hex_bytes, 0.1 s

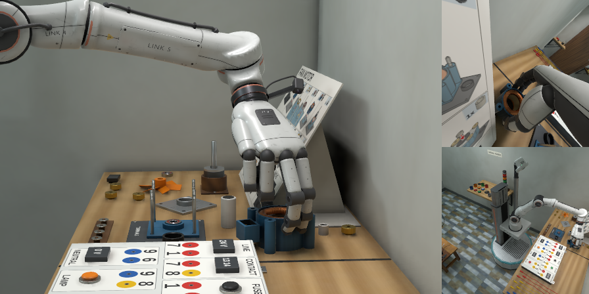R 100 337 1150, 1 100 0, 35 0 -94, 84, tips 22 14 176, 34 119 178, 9 119 178, -14 57 93, -30 56 84. Base. Camera 390, 0 19 98, 100 0 0

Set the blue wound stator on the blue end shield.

80080080080080080071A80281D8008007E58008007E7800800800800800800800800800800
